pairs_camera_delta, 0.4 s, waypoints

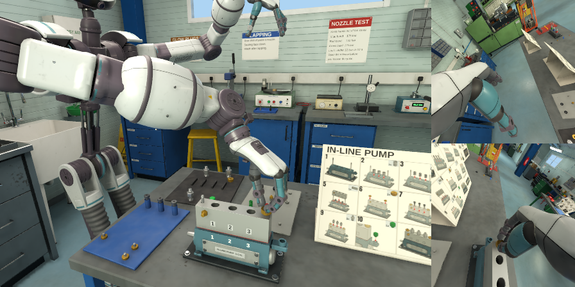R 126 146 643, 4 95 32, 71 20 -68, 6, tips 21 45 153, 34 71 155, 9 72 155. L 212 -476 1099, 2 95 32, -99 -1 10, 119, tips 21 14 152, 30 -130 154, 6 -130 154. Base. Camera 540, -3 -95 -32

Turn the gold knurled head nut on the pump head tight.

R: position x=-1 y=+8 z=+1 rotation rx=+1.5 ry=+45.8 rz=+15.8 grip=+3 thumb thumb_x=+1 thumb_y=+0 thumb_z=+0 index index_x=+0 index_y=+0 index_z=+0 middle middle_x=+0 middle_y=+7 middle_z=+4 | L: position x=+1 y=+1 z=-1 | base forward=+0 left=+0 turn_left=+0.0
